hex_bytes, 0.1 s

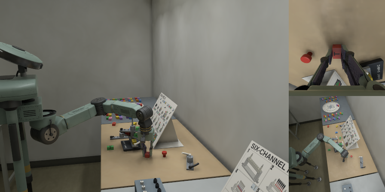R 5 599 1349, 5 98 20, -97 0 25, 23. Base. Camera 1478, 0 20 98, 100 2 0

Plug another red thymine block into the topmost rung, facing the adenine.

7E480077C800800800FF5800800800
